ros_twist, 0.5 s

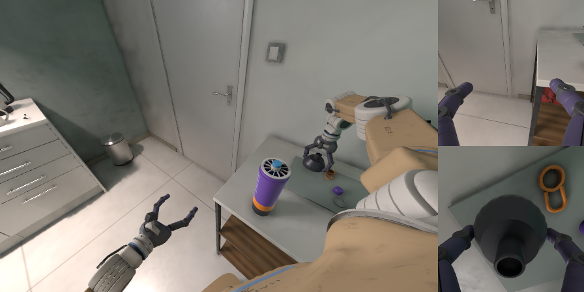R 266 -718 62, 0 0 -100, -99 12 0, 89, tips 0 -54 146, 0 51 147. L 399 -79 86, 53 -82 -24, -84 -54 0, 103, tips 0 60 147, 0 -60 147. Base. Head -33 39. Camera 91 -50 576, 65 -42 -63, -54 -84 0

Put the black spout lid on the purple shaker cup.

right_twist: {linear: {x: 0.000, y: 0.000, z: 0.030}, angular: {x: 0.00, y: 0.00, z: 0.00}}
right_gripper: {position: 0.074}
right_thumb: {thumb_x: 0.000, thumb_y: 0.000, thumb_z: 0.000}
right_index: {index_x: 0.000, index_y: 0.000, index_z: 0.000}
left_twist: {linear: {x: 0.000, y: 0.000, z: 0.000}, angular: {x: 0.00, y: 0.00, z: 0.00}}
left_gripper: {position: 0.104}
left_thumb: {thumb_x: 0.000, thumb_y: 0.000, thumb_z: 0.000}
left_index: {index_x: 0.000, index_y: 0.000, index_z: 0.000}
cmd_vel: {linear: {x: 0.000, y: 0.000}, angular: {z: 0.000}}
head: {pan: 0.00, tilt: 0.00}
